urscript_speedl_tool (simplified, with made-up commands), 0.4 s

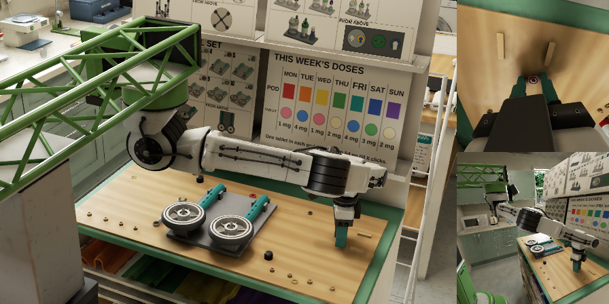R 326 1035 1421, 0 100 -1, -10 -1 -99, 34. Base. Camera 1059, 0 47 88, 100 -1 0

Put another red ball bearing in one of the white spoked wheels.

speedl(in_tool([0.000, 0.000, 0.000, 0.00, 0.00, 0.00]), a=5)
rq_move(255)
set_base([0.000, 0.000, 0.000])
